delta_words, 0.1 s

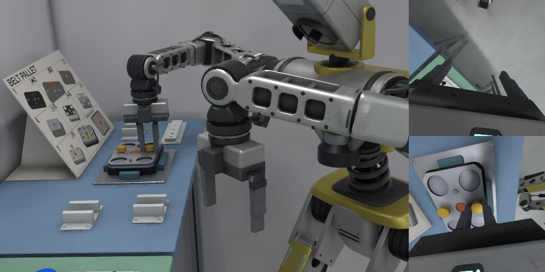R -168 465 1332, 0 100 0, 100 0 -1, 24. L 23 391 788, 0 100 0, 59 0 -81, 110. Base. Camera 1373, -2 32 95, 100 5 0

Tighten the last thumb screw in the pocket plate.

R right 1 near 1 ccw 23 open 15 L right 0 B500500500
